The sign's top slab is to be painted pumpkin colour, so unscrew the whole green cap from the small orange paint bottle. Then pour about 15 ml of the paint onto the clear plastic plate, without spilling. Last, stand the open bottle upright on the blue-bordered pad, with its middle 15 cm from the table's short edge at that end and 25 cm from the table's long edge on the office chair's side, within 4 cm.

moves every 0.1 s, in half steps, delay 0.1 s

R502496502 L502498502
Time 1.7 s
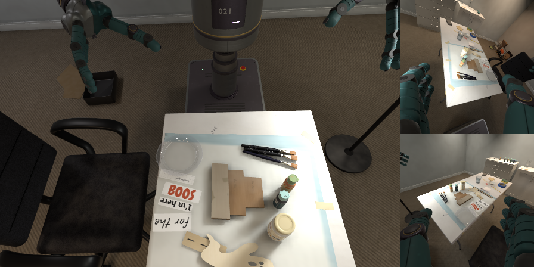C557 R432622394561538430427493432202t500381732i537616735m500616735r463616735e383486498 L609612392454551427413457525201t500620732i537383734m500383734r463383734e638464495

Li500497499r500497499
Li500483493r500483493
L500496502i500472487r500472487
Li500464478r500464478
Li500474482r500474482
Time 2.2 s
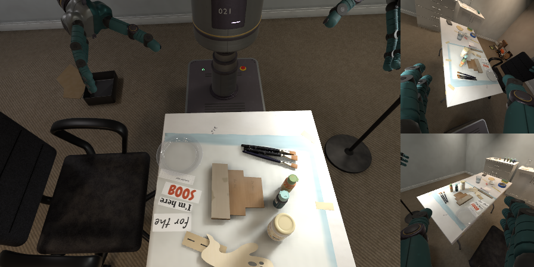C557 R432622394561538430427493432202t500381732i537616735m500616735r463616735e384486498 L609612392454551427413457525201t500620732i537361725m500383734r463361725e638464495

Li500481485r500481485
hold
hold
hold
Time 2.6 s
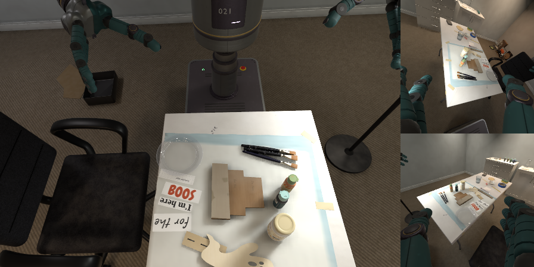C557 R432622394561538430427493432202t500381732i537616735m500616735r463616735e384486498 L609612392454551427413457525201t500620732i537337707m500383734r463337707e638464495

Ri500504499r500504499
Ri500517493r500517493
Ri500527487r500527487
Ri500531483r500531483
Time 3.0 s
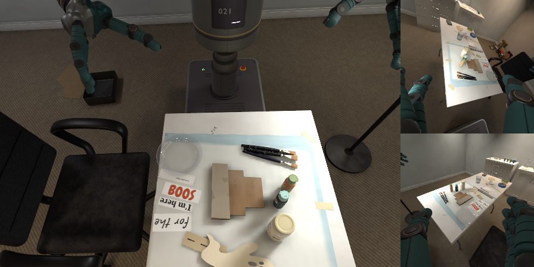C557 R432622394561538430427493432202t500381732i537627731m500616735r463627731e384486498 L609612392454551427413457525201t500619732i537336707m500383734r463336707e638464495

Ri500522486r500522486
Ri500520485r500520485
Ri500513489r500513489
hold
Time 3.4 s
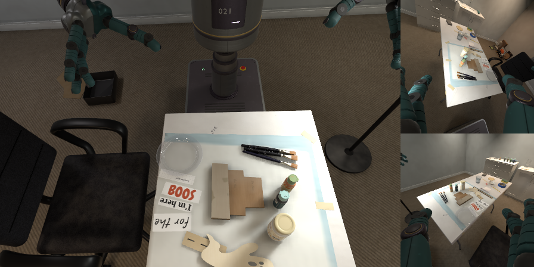C557 R432622394561538430427493432202t500380732i537661709m500616735r463661709e384486498 L609612392454551427413457525201t500619732i537336707m500383734r463336707e638464495

Rt500501500 Lm500501500
R502498500t500506500m500494500 L500500502502500498500t500494500m500506500
R504498499504502501500t500511500m500489500 L496502497505500497500t500488500m500512500
R507498493510502500500t500511500m500489500 L489508492510500491500t500489500m500512500
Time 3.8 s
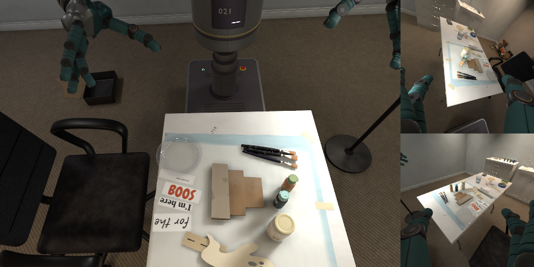C557 R433622394561538430427493432199t500385732i537664707m500612735r463664707e383486498 L609612392454552428413457525199t500615732i537336707m500388735r463336707e638464495

R512498490514504500500t500509499m500489499 L482516485516500487500t500491500m500511500
R517498485520506501500t500507499m500489499 L475522480523500482500t500493500m500511500
R522498479524508502500t500506500m500489500 L469524477528500476500t500494500m500511500
R524498476528508503500t500507500m500488500 L467526476531502475500t500494499m500511499
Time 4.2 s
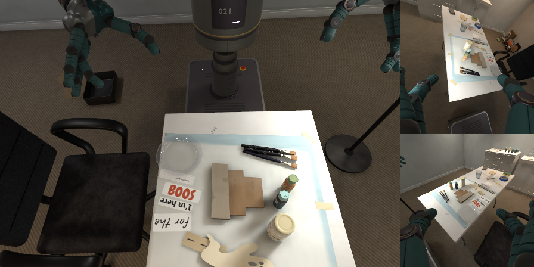C557 R435623391559546433424502435172t500396732i537664707m500596734r463664707e387483497 L605617388459564435410462520171t500603733i537336706m500404735r463336706e634462494

R524498476528506503500t500508500m500487500 L469526477531502475500t500493499m500511500
R522498479526506502500t500508500m500488500 L475524478526500476500t500492499m500512500
R517498483520506503500t500508500m500488500 L479518482519500481500t500491500m500513500
R514498488516504503500t500508499m500488500 L482514487515500484500t500491500m500512500
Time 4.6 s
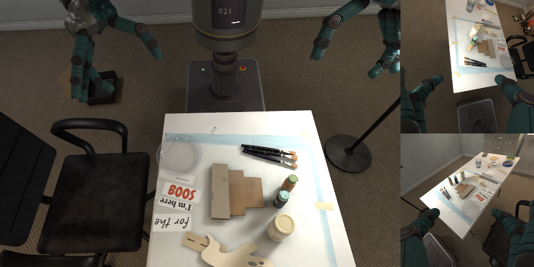C557 R440624386555559441421514441145t500406732i537664707m500579734r463664707e396475492 L599624384471582451404474514144t500593732i537336706m500421734r463336706e625459487

R514496490514504502500t500509500m500488500 L486512488514500486500t500491500m500512500
R514496490514504502500t500510500m500488500 L484514487514500486500t500491500m500512500e438496449
R512498488514504502500t500510500m500488500 L482518485512500486500t500490500m500512500e432498446
R512498488514502502500t500510500m500495500 L482520485512500486500t500490500m500510500e422500444
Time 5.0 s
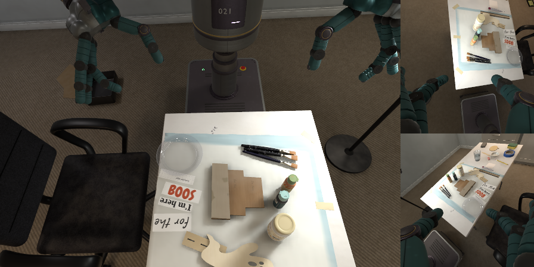C557 R442624384553565445419520445119t500417732i537664707m500564734r463664707e400473490 L597627380478588459403481512119t500583732i537336706m500436734r463336706e614458479

R512498488512502502500t500510500m500495500 L480520487512500486500t500489500m500505500e412502443
R516498487516504501500t500511500m500496500 L475526482513500482500t500489500m500503500e398508432
R522500479522506502500t500510500 L459546469514498478500t500490500m500502500e370524414
R527500470526508502500t500511500 L444564456506498475500t500489500e370540405
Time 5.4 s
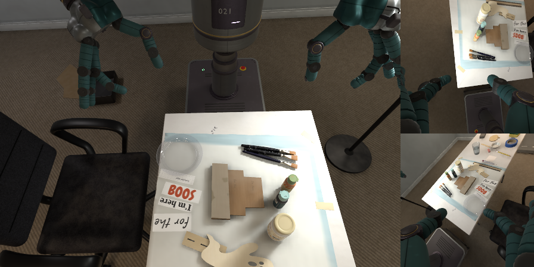C557 R445625381552570450418525449104t500428732i537664707m500559734r463664707e403471487 L593632377485593466401489511103t500572732i537336706m500441734r463336706e602458471

R532504465528510505500t500501500m500497500 L437576453493498479500t500499500m500503500
R536502463525512506500t500507499i500495504m500486498r500495504 L445570463480498485500t500493499i500505505m500513498r500505505
R540500466519512507500t500504500i500501500m500499500r500501500 L463554478475498492500t500496500i500499500m500500501r500499500
R540500468515512509500t500505500m500504501 L474538486472500499500t500495500i500499499m500496501r500499499e575548464
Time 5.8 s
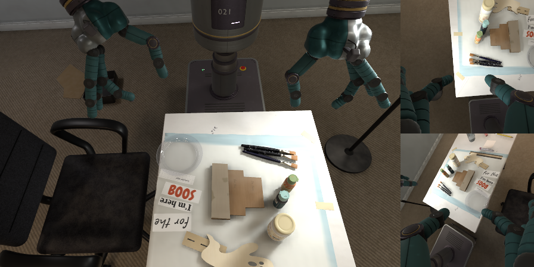C557 R450627374547579460414532461088t500435732i537662708m500551734r463662708e414469478 L582647367498592462400502510088t500565732i537338708m500449734r463338708e585466455

R542502464512514510500t500503500m500507501e545500459 L478532488471500503500t500497500
R551508452508518513500 L472538485466502507500
R558512445497520516500t500502500 L472542483464502508500
R559510447489518518500 L472542483460502510500t500499500
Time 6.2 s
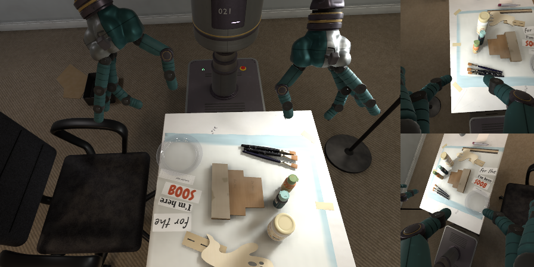C557 R459629365538584462408529474091t500438732i537665706m500557735r463665706e424468470 L576654363499583444401505509091t500562732i537336706m500442735r463336706e596476447

R552508458481516519500t500501500 L472540483460502512500e567616436
R546508465477514518500 L470542485460502512500
R537508470477514518500 L472548475462502510500
R538506468477514516500 L472558463462500510500
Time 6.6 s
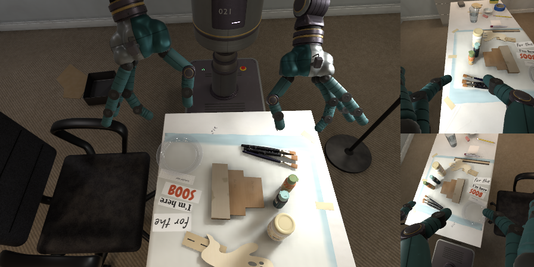C557 R468631355522583449403514482090t500439732i537665706m500558735r463665706e426470466 L570662357494565424400502509090t500561732i537336706m500442735r463336706e607496435

R538504468478512513500 L478564452468500507500
R533504471480510511500 L485562445481500505500
R524500480483508507500 L492548448
R516500488489504504500 L500532464498500502500
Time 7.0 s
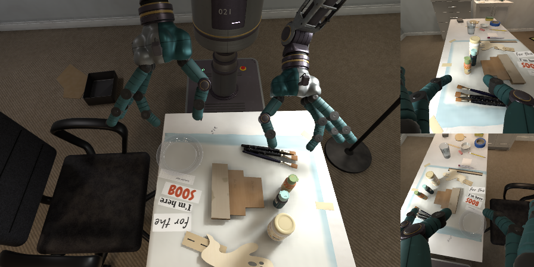C557 R475633348508577437401502489090t500439732i537665706m500558735r463665706e420480460 L565673346492550414400500509090t500561732i537336706m500442735r463336706e609522424

R509500497494502501500 L503518482
R504498499496500499500
hold
hold
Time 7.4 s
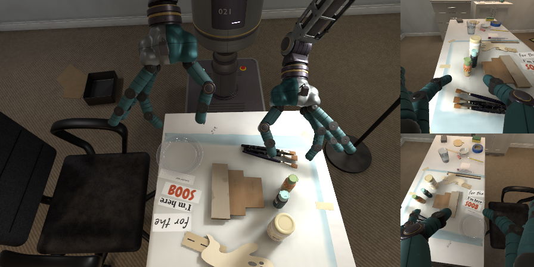C557 R476633347506574433400500491090t500439732i537665706m500558735r463665706e419483457 L565677342492550414400500509090t500561732i537336706m500442735r463336706e609528422

hold
L502498502
hold
R499496504 L502496502
R499494506 L501494504
hold
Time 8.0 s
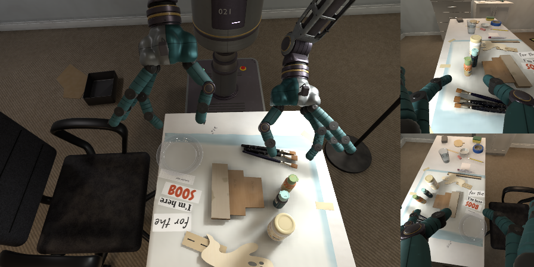C557 R477633347506574433400500491090t500439732i537665706m500558735r463665706e418483457 L565677342492550414400500509090t500561732i537336706m500442735r463336706e609528422

hold
hold
L499502492t500498500m500503499
L499506484t500492500m500508499
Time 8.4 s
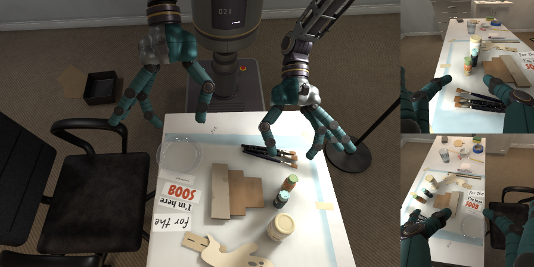C557 R477633347506574433400500491090t500439732i537665706m500558735r463665706e418483457 L565677342492550414400500509089t500561732i537336706m500443735r463336706e609528422

L496512473t500488500m500512500
L495516467t500488500m500512500
L492520462t500488500m500512500
L494520461t500499500m500501500
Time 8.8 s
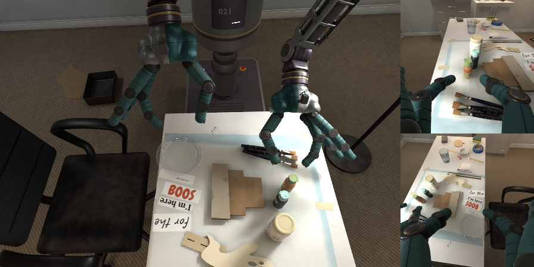C557 R477633347506574433400500491090t500439732i537665706m500558735r463665706e419483457 L565680336492550414400500509066t500550732i537336706m500455734r463336706e608531421

L494518461t500494499i500504504m500509498r500504504e482528489
L494518463t500498500i500500501m500502500r500500501e478528488
L492518460t500495500m500504500
L494520463t500494500i500499499m500503501r500499499
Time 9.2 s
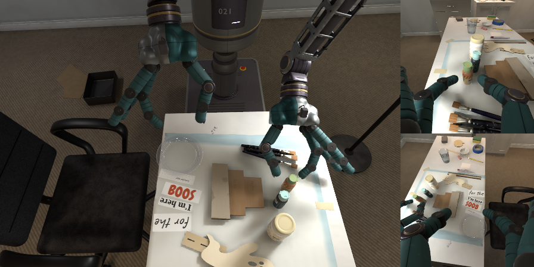C557 R477632347506574433400500491090t500439732i537665706m500558735r463665706e418483457 L564685327492550414400500509055t500545732i537336707m500461734r463336707e605536419

L495514471t500489500m500509500
L497508481t500489500m500511500
L497502491t500489500m500511500
Lt500499500m500502500
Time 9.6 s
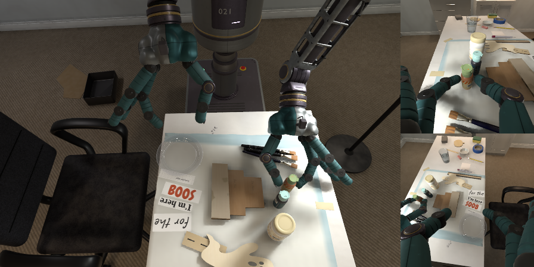C557 R477633347506574433400500491090t500439732i537665706m500558735r463665706e418483457 L563689321492550414400500509032t500532732i537339710m500472734r463339710e603541418

Lt500493498i500500499m500511496r500500499
Lt500486494i500504504m500523490r500504504
Lt500479492i500508507m500531487r500508507
Li500509507m500529488r500509507
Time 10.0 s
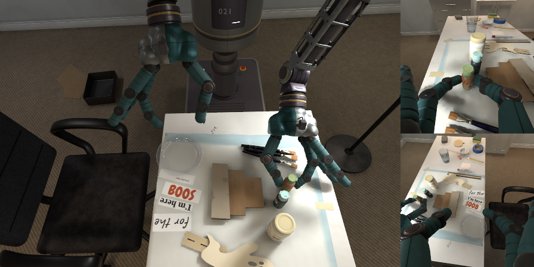C557 R476633347506574433400500491090t500439732i537665706m500558735r463665706e418483457 L563689321492550414400500509027t500530731i537344714m500475733r463344714e603541418

Lt500479493i500510507m500530488r500510507
Li500508506m500529488r500508506
Li500507505r500507505
L502494502i500507504r500507504
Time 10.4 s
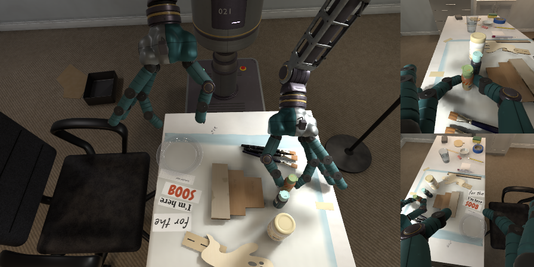C557 R476633347506574433400500491090t500439732i537665706m500558735r463665706e418483457 L563689321492550414400500509026t500529731i537354722m500475733r463354722e603541418

Li500502501r500502501
Li500501500r500501500
Li500505502r500505502
hold
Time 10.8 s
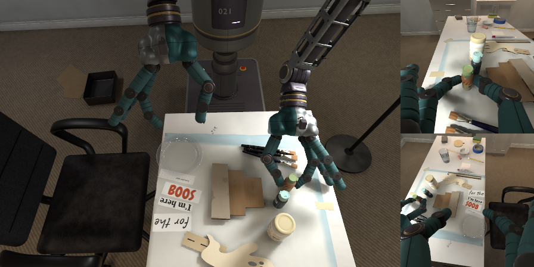C557 R477633347506574433400500491090t500439732i537665706m500558735r463665706e418483457 L563688321492550414400500509026t500529731i537360725m500475733r463360725e603540418

Li500507504r500507504
R506498503502500500500t500506500m500494500 L500490502i500508504r500508504
R513498504506500501500t500511500m500489500 L499480504
R529496507512500500500t500512500m500488500 L501460508
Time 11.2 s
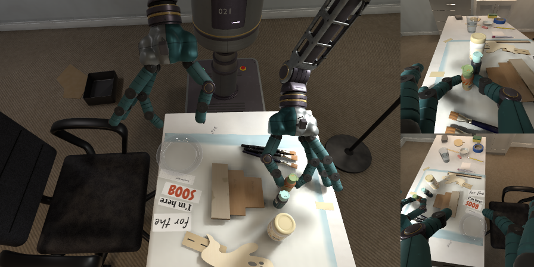C557 R477633347507575434400500490085t500442732i537665706m500555735r463665706e419483457 L563688321492550414400500509026t500529731i537370730m500475733r463370730e603540418

R549496510518498499500t500512500m500488500 L500440514i500504502r500504502
R559498512522498500500t500512500m500488500 L496434522500502500500
R557496510522498500500t500502499i500499501m500497499r500499501 L487448528500506500500
R551496509520500499500t500509498i500494505m500486497r500494505 L482466534500510500500
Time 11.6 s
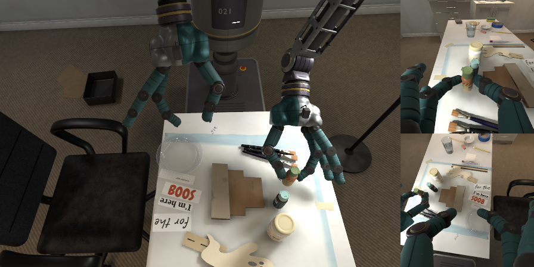C557 R486634349508582444401503490055t500456732i537665706m500540735r463665706e430478455 L562677324491550414401500510026t500529731i537374732m500475733r463374732e604531420

R547496508518500501500t500504500i500499500m500497500r500499500e561492484 L480472537500510500500
R549498508520498501500i500501499m500498501r500501499e526514478 L474476544498512500500
R555498509522498500500t500501500m500498500e491538468 L467482553498514502500
R559500510525498498500t500508498i500495505m500486496r500495505e472554459 L462490561500518502500
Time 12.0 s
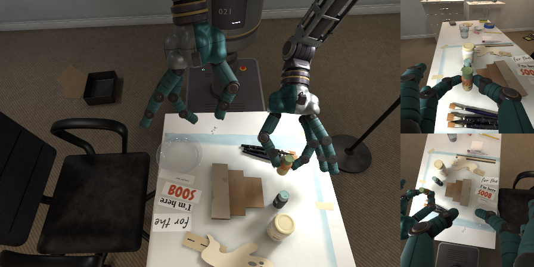C557 R498634350509590457401505490046t500460731i537664707m500534734r463664707e442476451 L556672334484550415402500519026t500529731i537375732m500475733r463375732e607524423

R571502512527498496500t500500501i500501500m500499500r500501500e474568449 L456492570500520500500e508494503
R581502513531496497500t500500501m500506502 L448490581500524500500e504496503
R589504515535496498500i500503497r500503497 L446490582500524502500
R593510513535496498500 L453490573500522502500
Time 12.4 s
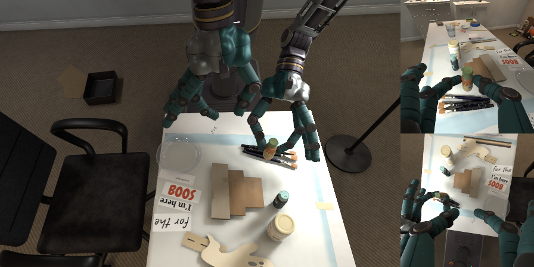C557 R512635353510596475401507490043t500462732i537664707m500533734r463664707e439485444 L547671347473550418405501531026t500529731i537375732m500475733r463375732e607522423

R594524510532498501500 L466494555500518502500
R590538505525500506500 L477494539500512502500
R581548501518500511500 L488496520502508502500
R567550497510500514500
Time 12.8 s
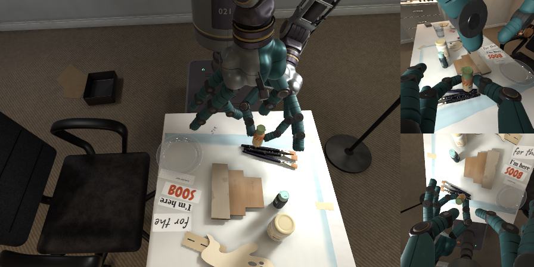C557 R530640355507600496401507491046t500462732i537664707m500535735r463664706e450500431 L541670357465550421409500541026t500529731i537375732m500475733r463375732e609521424

R545540497504500511500 L498498502500502500500
R527526498499500508500
R508510499
R500500502
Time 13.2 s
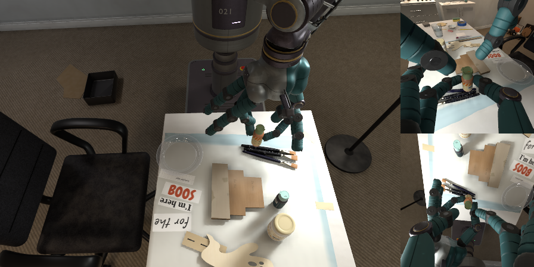C557 R539648355500600501400500491046t500462732i537664706m500536735r463664706e465511424 L541670357464550421409500542026t500529731i537375732m500475733r463375732e609521424

hold
hold
hold
L500496502
R498496502
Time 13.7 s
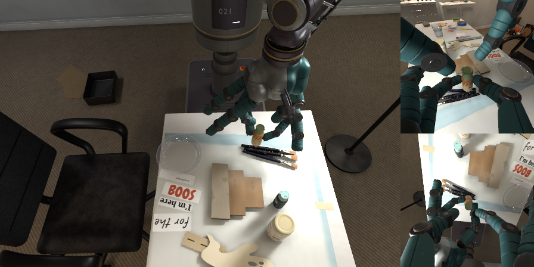C557 R539648355500600500400500491046t500462732i537664706m500536735r463664706e466510424 L541670357464550421409500542026t500529731i537375732m500475733r463375732e609521424

R496496501
R496494501
hold
R498496502
hold
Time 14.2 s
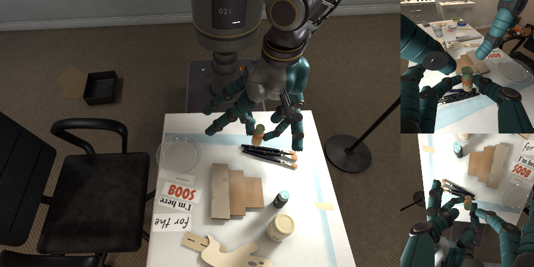C557 R538648354500600500400500491046t500462732i537664706m500536735r463664706e465510424 L541670357464550421409500542026t500529731i537375732m500475733r463375732e609521424

hold
R498504502m500499500
R498514502t500504499i500498502m500494498r500498502
R495528503t500502500i500501500m500498500r500501500 L498496502
R493536503t500503499i500499501m500495499r500499501
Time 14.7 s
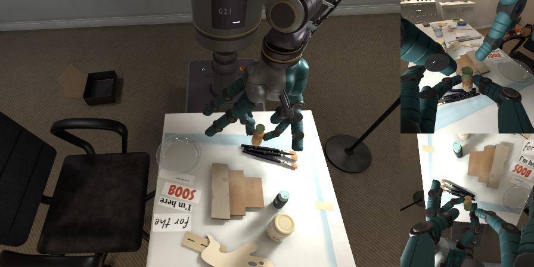C557 R538650354500600500400500491041t500463731i537664707m500532734r463664707e466512423 L541670357464550421409500542026t500529731i537375732m500475733r463375732e609521424

R493538503t500507498i500494505m500489497r500494505
R496534501t500501500i500499500m500499500r500499500
R500526502t500504499i500501499m500496499r500501499
R499518504500500500500t500498501m500507502
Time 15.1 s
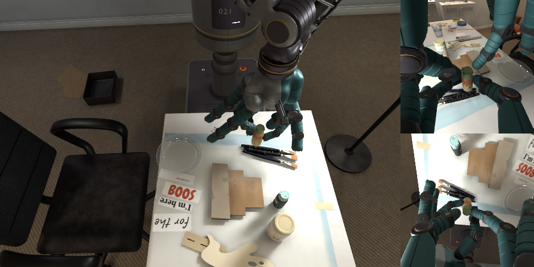C557 R538658354500600500400500491032t500467731i537656714m500527733r463656714e466516421 L541670357464550421409500542026t500529731i537375732m500475733r463375732e609521424

R499508504t500498501m500505502
Ri500506494r500506494
Rt500498501i500506494r500506494
Rt500501501i500508493m500497500r500508493
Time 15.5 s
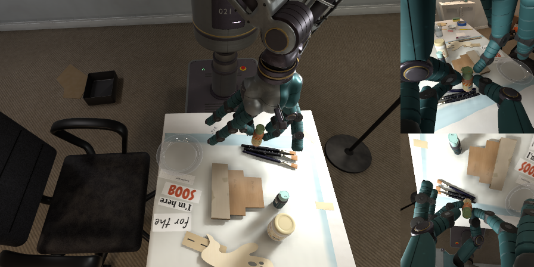C557 R538661354500600500400500491037t500466731i537656714m500532735r463656714e466517421 L541670357464550421409500542026t500529731i537375732m500475733r463375732e609521424

Rt500507501m500491500
Rt500511501m500488500
Rt500503500i500503497m500496499r500503497
Rt500509497i500498502m500486495r500498502
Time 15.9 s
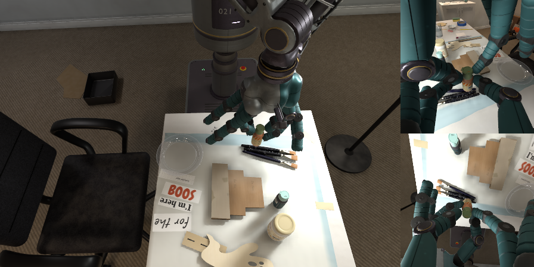C557 R538661354500600500400500491023t500473733i537663708m500524735r463663708e466517421 L541670357464550421409500542026t500529731i537375732m500475733r463375732e609521424

Rt500515494i500493506m500476490r500493506
R498496502500496500500t500519492i500490508m500471488r500489509
R498494502500484500500t500520492i500488509m500471487r500488509
R500494502500466500500t500520492i500491506m500471487r500491507e498512498
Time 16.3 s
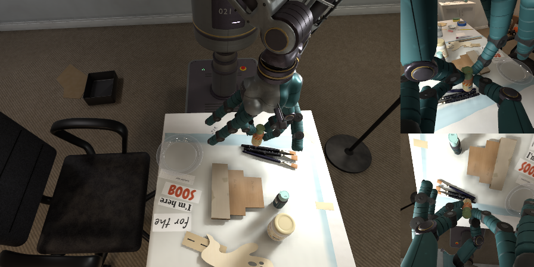C557 R538661354500600500401500489020t500474731i537651718m500522734r463651718e466518421 L541670357464550421409500542026t500529731i537375732m500475733r463375732e609521424

R500494502498438500500i500496503r500495503
R500494502498414500500i500501499r500499501 L497498504
R498492502500402498500i500503498r500498501
R498494502500400498500r500495503 Lt500479491i500501500m500528489r500501500
